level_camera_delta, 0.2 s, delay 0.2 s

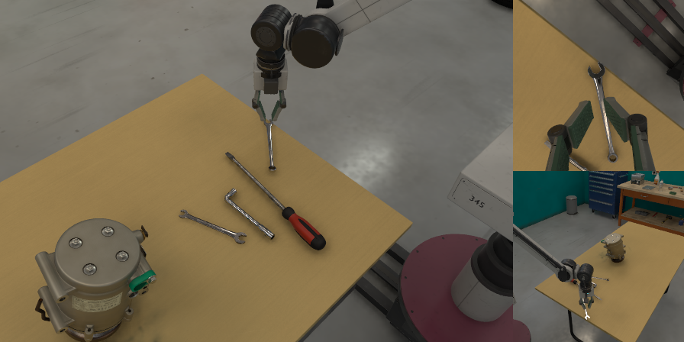R 37 769 854, 0 100 0, 100 0 3, 17. Camera 1580, 1 76 65, 100 -1 0

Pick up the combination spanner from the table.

R503527487500499500500
